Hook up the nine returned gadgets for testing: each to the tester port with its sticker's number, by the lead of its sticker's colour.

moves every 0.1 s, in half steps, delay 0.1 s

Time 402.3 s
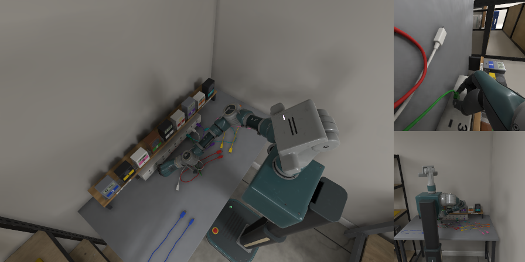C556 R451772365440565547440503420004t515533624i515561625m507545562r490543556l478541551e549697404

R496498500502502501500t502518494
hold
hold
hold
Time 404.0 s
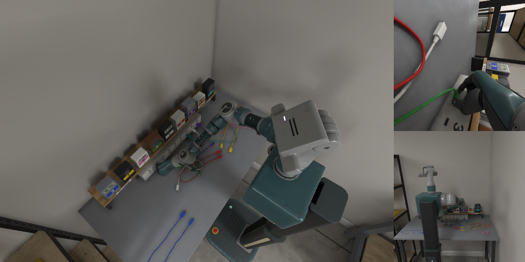C556 R449772366440565546443505418003t518535624i516561625m507545563r490543556l478541551e549696405

R491496518499502504500
R487498516512502496500t500532484i506467483m500500499
R485500516518502492500
R486498518510502497500
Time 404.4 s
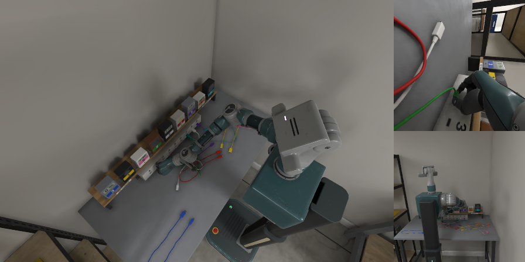C556 R449772367439565546443505418002t518535624i516561625m507545563r490543556l478541551e546693404

R487496521499504502500t501533483
R487498521499504504500
hold
hold
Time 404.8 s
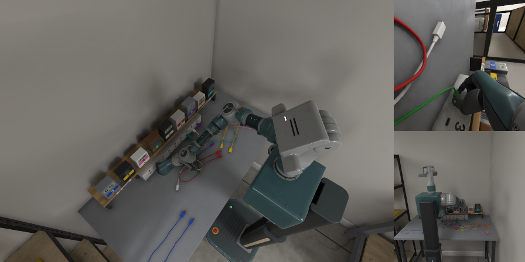C556 R449772367440565546443506418002t519536623i515562625m507545562r490543556l478541551e547694405

hold
R497500501499504502500
R499500504499506502500
R499500504499506502500
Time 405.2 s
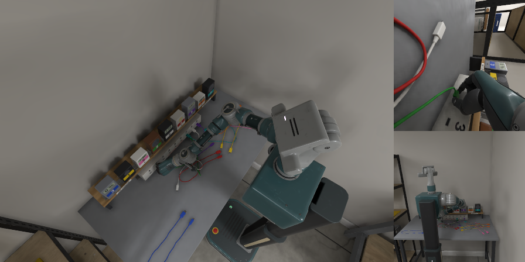C556 R449772367440565546442505419002t518536623i515562625m507545562r490543556l478541551e548695405

R500500500499504502500
hold
hold
Rt501517494i503482494
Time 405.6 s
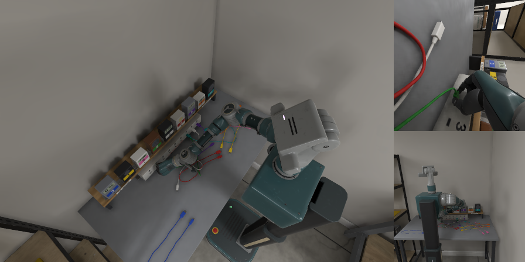C556 R449772367440565547441504419002t518536623i515562625m507545562r490543556l478541551e548696405

Rt501500500i500499500
Rt500499500i500501500
Rt500499500i500501500
Rt500499500i500501500
Rt500498500i500502500
